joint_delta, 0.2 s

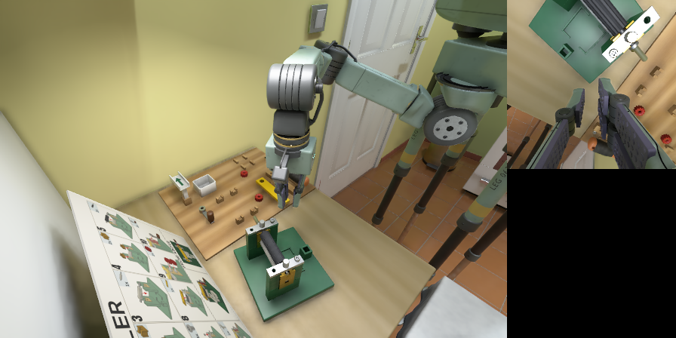R joints 42 109 -81 95 -67 99 5, 712 77 153, -7 0 -100, 78 -62 -5, 16. Torso joints 587. Base. Camera 895 415 532, -22 -75 -62, -96 29 -1

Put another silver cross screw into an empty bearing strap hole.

R547478529565466489358500 B500500500
